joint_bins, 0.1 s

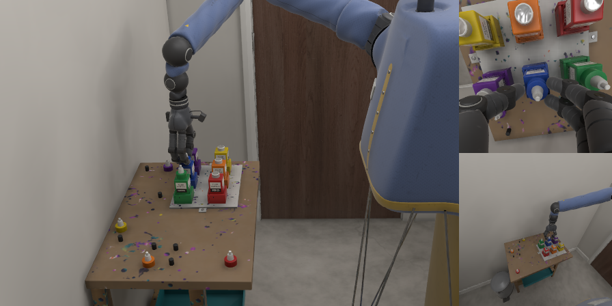R joints 112 40 -123 110 -67 10 81, 724 -243 121, -1 1 -100, 24 97 0, 31, tips 0 -28 176, 15 26 178, -15 25 177. Torso joints 724. Base. Camera 412 1325 946, 9 -88 -46, -100 -7 -6

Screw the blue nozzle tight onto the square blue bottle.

130 127 124 128 131 129 91 52 128 128 128 128 128 128 128 128 128 128 128 128 128
